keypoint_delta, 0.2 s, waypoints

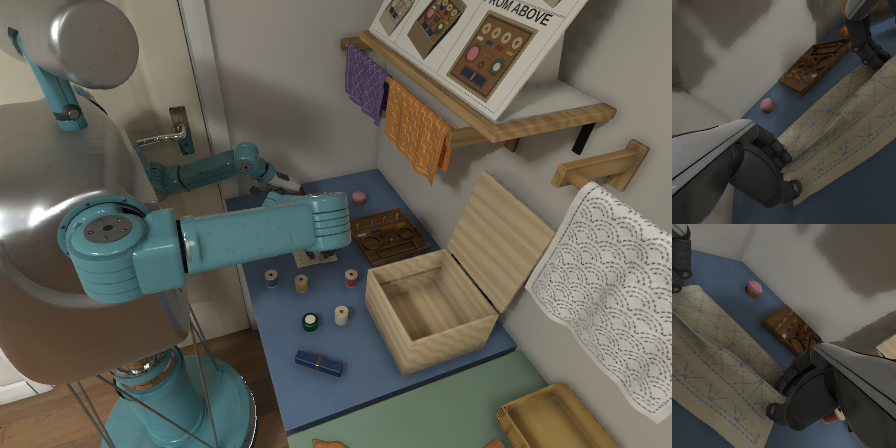R -35 785 760, 1 100 1, 94 -1 35, 20, tips 15 28 124, 21 62 125, 4 64 125. L -129 787 951, 1 100 0, -94 1 -35, 26, tips 15 -27 124, 21 -68 125, 4 -69 125. Base. Camera 807, 1 67 75, 100 -2 0

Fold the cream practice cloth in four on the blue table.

R501489501482500493514501504t500492500i500510501m500509501 L501489500489500497506501503t500506501i500496500m500497500 B500500500
